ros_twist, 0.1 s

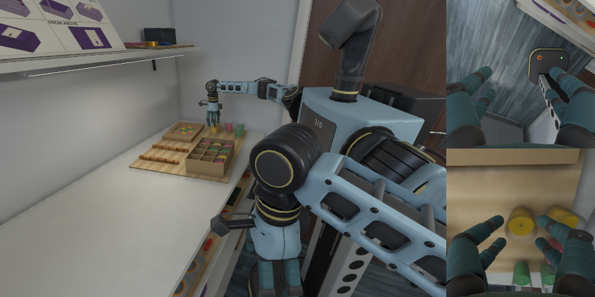R 383 -657 84, 0 0 -100, -33 -94 0, 44, tips 18 -30 131, 19 30 131, -19 30 131, -19 -30 131. L 331 329 209, 0 0 -100, 0 -100 0, 76, tips 19 46 131, 19 -46 131, -19 -46 131, -19 46 131. Base. Camera 423 534 555, -7 -87 -48, -100 8 1

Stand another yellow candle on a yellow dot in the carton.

right_twist: {linear: {x: 0.000, y: 0.000, z: 0.000}, angular: {x: 0.00, y: 0.00, z: 0.00}}
right_gripper: {position: 0.034}
right_thumb: {thumb_x: 0.000, thumb_y: 0.031, thumb_z: 0.000}
right_index: {index_x: 0.000, index_y: -0.027, index_z: 0.000}
right_middle: {middle_x: 0.000, middle_y: -0.026, middle_z: 0.000}
right_ring: {ring_x: 0.000, ring_y: 0.026, ring_z: 0.000}
left_twist: {linear: {x: 0.000, y: 0.000, z: 0.000}, angular: {x: 0.00, y: 0.00, z: 0.00}}
left_gripper: {position: 0.076}
left_thumb: {thumb_x: 0.000, thumb_y: 0.000, thumb_z: 0.000}
left_index: {index_x: 0.000, index_y: 0.000, index_z: 0.000}
left_middle: {middle_x: 0.000, middle_y: 0.000, middle_z: 0.000}
left_ring: {ring_x: 0.000, ring_y: 0.000, ring_z: 0.000}
cmd_vel: {linear: {x: 0.000, y: 0.000}, angular: {z: 0.00}}
